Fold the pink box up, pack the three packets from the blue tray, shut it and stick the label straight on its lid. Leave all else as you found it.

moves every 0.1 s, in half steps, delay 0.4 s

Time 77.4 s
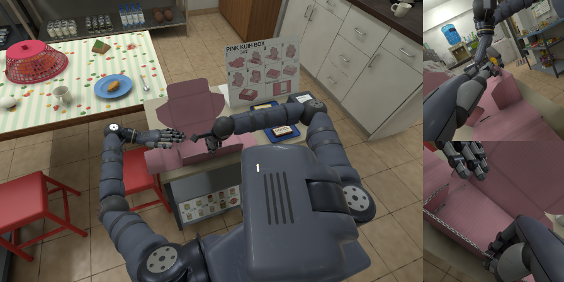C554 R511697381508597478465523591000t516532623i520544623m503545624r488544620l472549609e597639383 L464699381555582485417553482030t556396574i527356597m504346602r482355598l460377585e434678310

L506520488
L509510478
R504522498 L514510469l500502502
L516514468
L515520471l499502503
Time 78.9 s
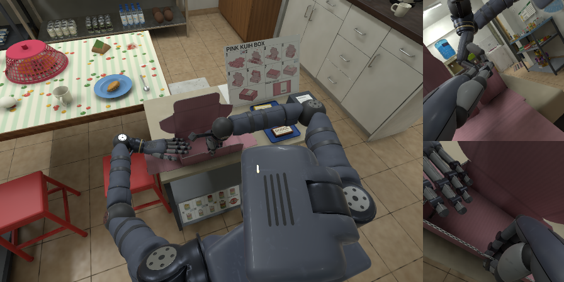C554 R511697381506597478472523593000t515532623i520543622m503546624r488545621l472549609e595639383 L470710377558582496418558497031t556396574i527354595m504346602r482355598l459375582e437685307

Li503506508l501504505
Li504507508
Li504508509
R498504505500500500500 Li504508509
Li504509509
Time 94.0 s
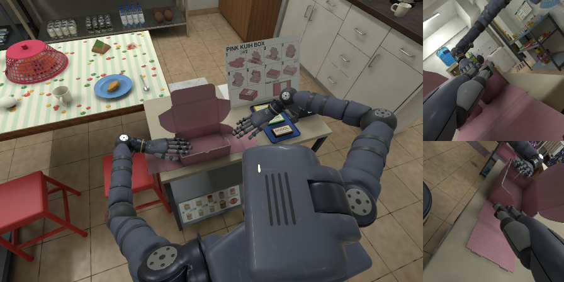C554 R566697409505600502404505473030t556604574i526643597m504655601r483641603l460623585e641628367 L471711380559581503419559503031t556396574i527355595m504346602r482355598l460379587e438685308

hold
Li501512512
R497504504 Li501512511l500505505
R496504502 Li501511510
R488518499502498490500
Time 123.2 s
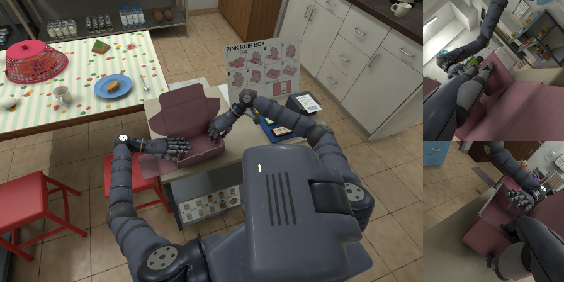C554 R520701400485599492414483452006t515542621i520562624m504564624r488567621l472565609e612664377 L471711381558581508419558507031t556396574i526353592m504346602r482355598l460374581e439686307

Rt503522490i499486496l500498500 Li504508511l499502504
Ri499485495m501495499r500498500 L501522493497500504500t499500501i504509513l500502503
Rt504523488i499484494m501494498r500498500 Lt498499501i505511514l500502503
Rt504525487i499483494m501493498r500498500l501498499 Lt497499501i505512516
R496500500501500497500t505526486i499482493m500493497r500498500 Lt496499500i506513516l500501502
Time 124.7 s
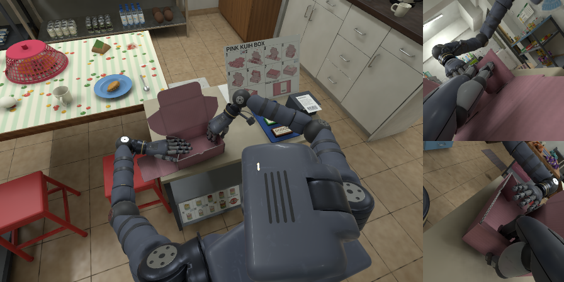C554 R520702400506600503412506452004t515542622i521561625m504561623r488561621l472562609e607658380 L471714380561579501421561502033t556397575i526352591m504346602r482355598l460378585e440686309

Rt505530483i500484494r500498499l500499500 Li507522520
R499506503501500497500 Lt497499500
Li508518516
Li508517515l500499500
L499518494
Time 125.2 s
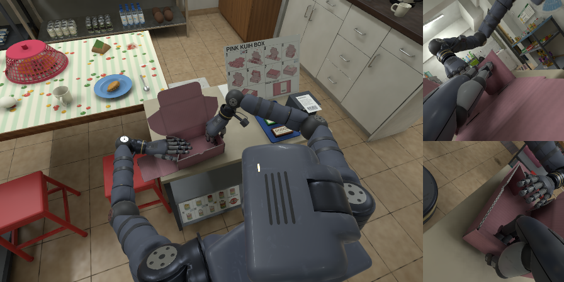C554 R519702399516598509413518454004t515541623i520560625m504560623r488560621l473560609e604656381 L471713380561579501421561502030t555396574i526356596m504346602r482355598l460378586e440686309

L497498493501500506500l500499499
L493480490500498504500i507516514l499499498
L492466488502496504500i505514511l499499499
L491452476501486506500i504507505
Rt505531483i499486495r500499500 L490446460496472511500t501500500i499497498l499498497e448510414
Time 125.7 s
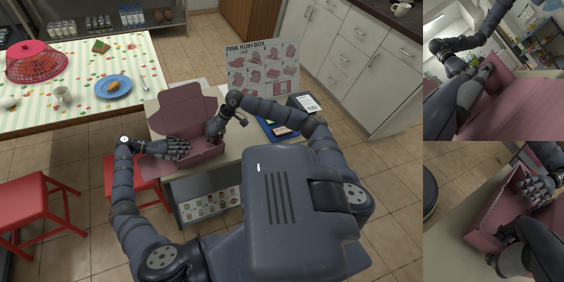C554 R519702399516598509413519454004t515541623i521560625m504560623r488560620l473559609e604656381 L471712380561579501421561501027t555396574i528361601m504346602r482355598l460377586e439686308

L501452455496460511500t503501500i495487490
L520464462497452508500i494486488l500499498
L535472470496446506500i494490491l500499499
L541474474498446505500i497493493l500498498
L542476476500446504500i499494494
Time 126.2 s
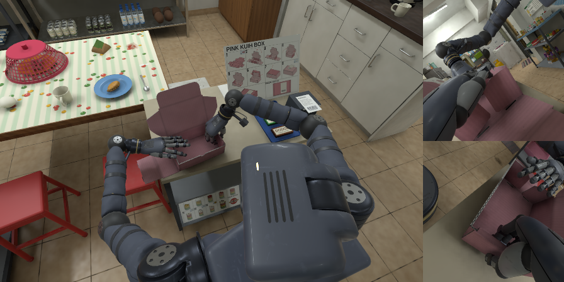C554 R519702400517598509413519454004t515541623i521560625m504560623r487560621l473559609e604655381 L469701373556583507418556487020t553395574i533373612m504346602r482355598l460377585e429688291

L542476476499446503500i500496496l500498498
L542478476497446504500
L543478478497448504500
L536480483501458502500
L525484488501468502500
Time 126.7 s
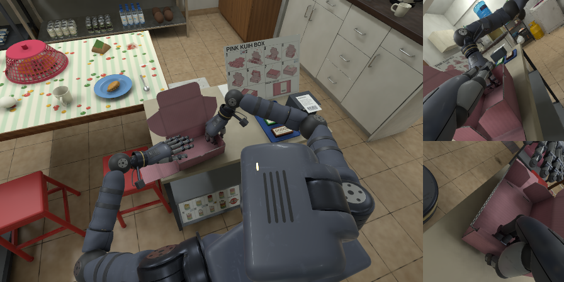C554 R519702400517598509413519454004t515541623i521560625m504560623r487560621l473559609e604655381 L477695367542586528429550450029t555396574i527358599m504346602r482355598l460376585e424690270

L513492494500480500500i500500499
hold
Rt506531483r501497499 Li500500499
hold
Li500500501
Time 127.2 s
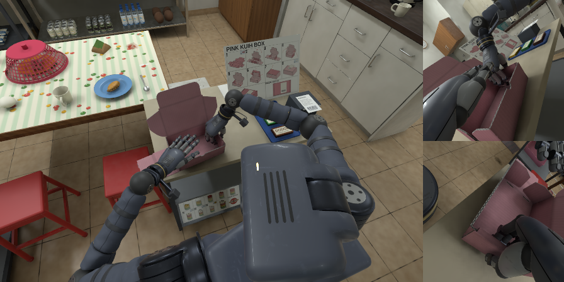C554 R519702400516598509413519454004t515541623i521560625m504560623r487560621l473559609e604655381 L486689362524588541455548425030t555396574i527356597m504346602r482355598l460376584e425691262

Lt501502502i498506507m500503503
Lt502512508i492527523m499532521r501514512l500502502
Lt496525513i490558531m500578518r503556523l503528518
Lt485537511i493584520m502600481r506594498l512568512
Lt471544500i498569507m503575452r507586458l516579479
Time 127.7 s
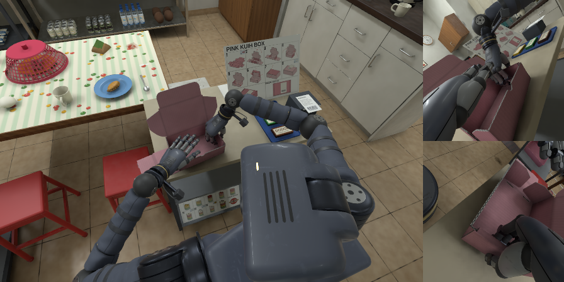C554 R519702400516598509413519454004t516541623i522560625m504560623r488560621l473559609e604655381 L486689362523588542458548423030t555396574i527356596m504346602r482355598l460376584e426692262

Lt473537496l512554460
Lt482522494i501512497m501506480l508518463
Lt493509497i500502499m500501494
Rt506530484i499487496r500498500 Lt497502498r500500494
Rt505526487i499489497m500496499r500499500 L506494508500492500500t498501499i500502499l500500498
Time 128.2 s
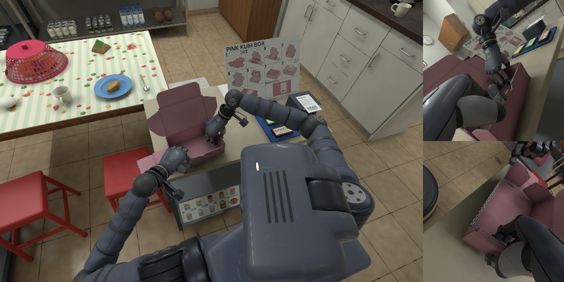C554 R519702400516598509413519454004t516541623i522560625m504560623r488560621l473559609e604655381 L486689362523588542458548423000t535439586i517446626m506454586r489457586l472455586e426692262

Rt505523489i499491497m500497499 L514484520503482501500t499501498
Rt504521491i499492498m500498500 L524474533504472500500t499500498i500499500
Rt504520491i499493498 L531466543506462499500t499500499
Rt504519492 L538464548506458499500i500498501
Rt504519491i499493498 L543466548506456499500
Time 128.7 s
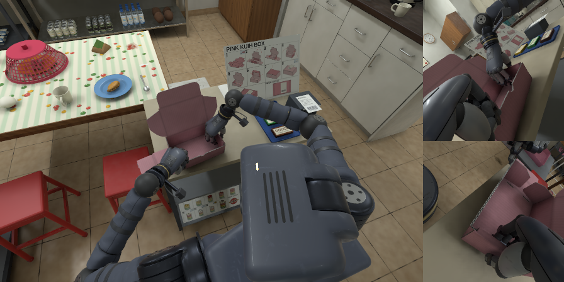C554 R519702400517598509413519454004t516541623i522560625m504560623r488560621l473559609e604655381 L487688363521588543461548422000t523456582i517453624m506457574r490460566l478461560e427693263

L550474549504456500500t499499500
Ri500494498 L561482549504456500500e609514595
Rt504518492r500499500 L575494546504456500500e595496590
L584508547503458501500e600490577
L585516544503462501500e601488560
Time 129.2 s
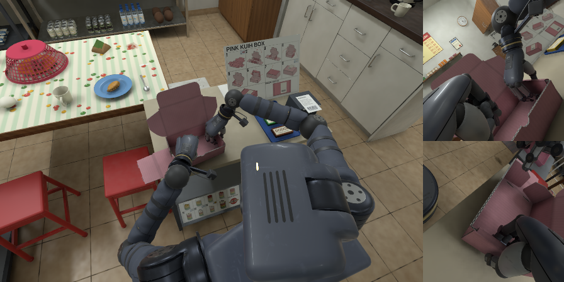C554 R519702400517598509413519454005t516541623i521561625m504561623r488560621l473559609e604655381 L498678376503585553495553415000t522456581i518453624m506457574r490460566l478461560e453707290

L580520538503466501500e579478556
L554526525503476501500e535474541
L527538514501488502500e499484521
L507540506e480494505
L500534500e478498499
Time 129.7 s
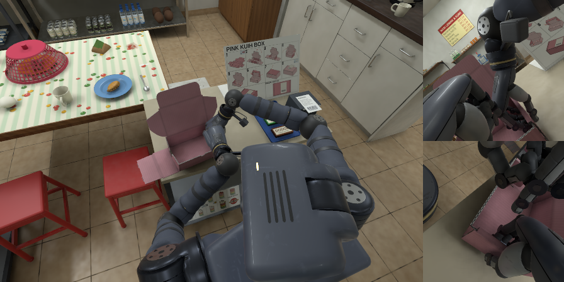C554 R519702400517598510413519454005t516541623i521561625m504561623r488561621l473559609e603655381 L519680388483583552526555421000t521456581i518452625m506457574r490460566l478461560e479704310

L500526500e479498499
L498526501e482496500
L498532501e487502495
L497540504i500502499e490508489
L496542506i500504499
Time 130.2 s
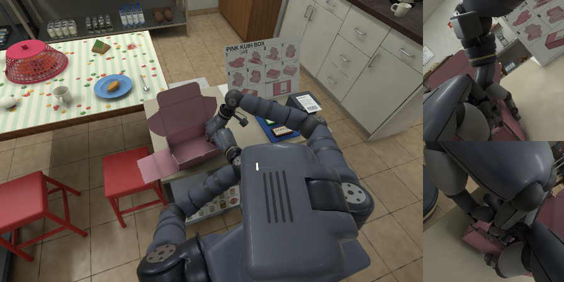C554 R519702400517598510413519454005t516541623i521561625m504561624r488561621l473559609e604655381 L523688390479582553530557423000t521456581i518451625m506457574r490460566l478461560e476701313

hold
R501504502497500499500 Li501507498
hold
Rt504515494i499494499r500497499
Rt504513495i499495499 L491522509i501509497
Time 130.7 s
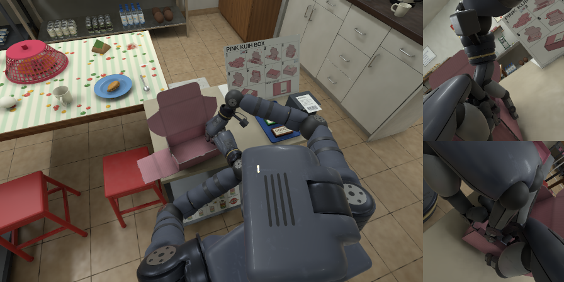C554 R519702400517598510413519455005t516541623i521561625m504562624r488561622l473559609e603656381 L523689389480581555530558424000t521456581i516446626m506457574r490460566l478461560e475701313

Rt503512495m500497499r500498499 L491502509i501510497
Rt503511496i500496499 L494482505i502510497
Rm500498499 L496466495497500499500i501509497e497480521
L498468468504502500500i501505498e483486510
Rr500499500 L500486438508504503500i500499500e476504487
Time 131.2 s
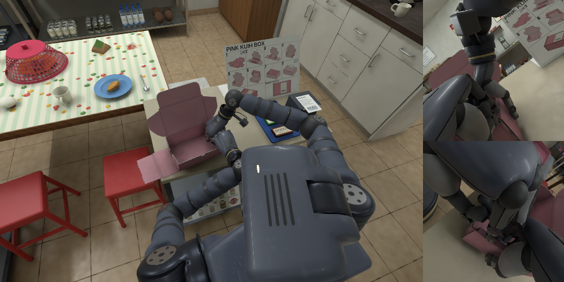C554 R519702400517598509413519454006t516541623i521562626m504562624r488561621l473559609e603656381 L523689389479582554530558424000t521456581i516448626m506457574r490460566l478461560e475701313

L500516438509504505500
Rl500501500 L499540461506504504500
L498552486
L496550500
L495536509
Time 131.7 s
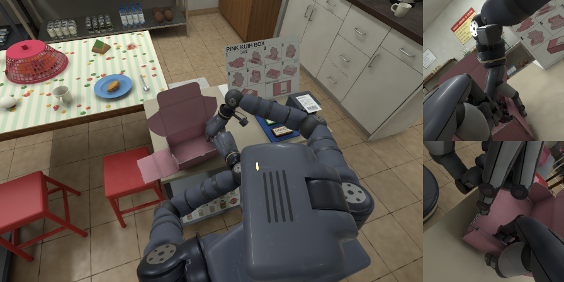C554 R519702400517598509413519454006t516541623i521562626m504562623r488561621l473559609e603655381 L522685380479580557527561425000t521456581i518456623m506457574r490460566l478461560e471700313

L493516514
L492504515
L492500515e490494507
L492500515e491492509
L492500517t500499500
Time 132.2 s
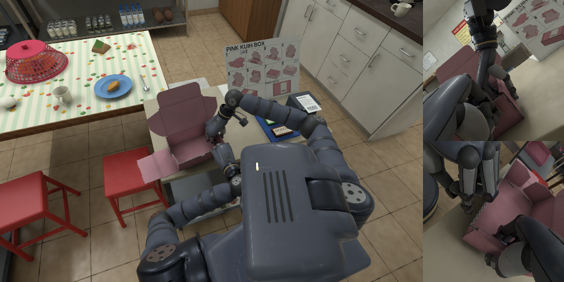C554 R519702400517598509413519454006t516541623i521562626m504562623r488561621l473560609e603655381 L521695379479579558526561425000t521456581i518456623m506457574r490460566l478461560e468704307

Rt502510496r500498499 L495500509i499496501
L502500495
L507488486i499495502
L508468485i499494502
L506450504499498498500
